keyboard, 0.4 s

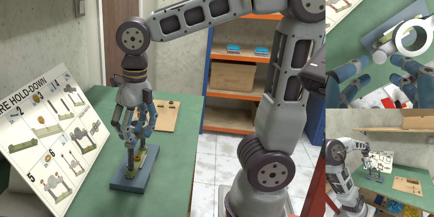R -59 370 642, 0 100 0, 67 -1 75, 33, tips 18 -25 147, 18 25 147, -18 24 147, -18 -24 147. Base. Camera 533, 1 42 91, 100 -3 0

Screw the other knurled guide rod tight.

> f8 w1
